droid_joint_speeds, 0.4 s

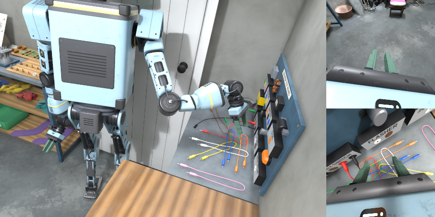R joints -36 18 86 102 25 -89 53, -159 -751 929, -27 -43 -86, -85 52 1, 65. L joints 19 14 -117 29 91 -58 1, -120 326 504, -80 26 -55, 42 89 -20, 22. Torso joints 508. Base. Camera -1047 -377 1598, 82 2 -58, 10 -99 11

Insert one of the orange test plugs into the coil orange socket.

[0.11, -0.10, 0.13, -0.47, -0.33, 0.03, 0.53, 0.24, -0.01, -0.01, 0.00, -0.03, 0.01, 0.00, -0.02, 0.80, 0.002, 0.000, 0.000, 0.000]
